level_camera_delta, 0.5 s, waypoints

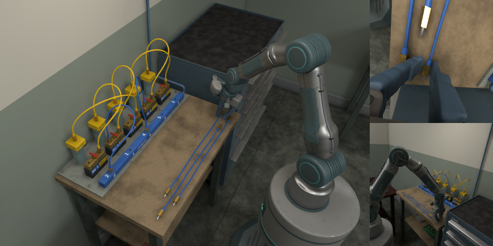R 196 1040 1131, -20 97 12, -85 -23 47, 20. Base. Camera 1051, 2 70 71, 100 -3 0

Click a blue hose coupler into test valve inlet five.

R500503500501500500486 B500500500
